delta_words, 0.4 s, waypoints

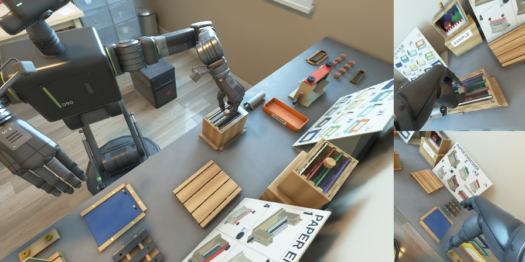R -291 404 200, 0 100 0, 85 0 -52, 96, tips 15 -12 123, 21 106 124, 4 106 125, -13 107 122, -28 104 102. L 119 542 493, -1 100 0, -81 -1 59, 7, tips 15 -30 124, 16 -60 125, 6 -45 62, -10 -43 56, -22 -42 51. Base. Camera 675, 1 80 60, 100 -1 0

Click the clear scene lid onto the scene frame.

R right 0 L left 1 up 1 tipaway 0 open 2t500501500i500499500m500500500r500500500l501500500
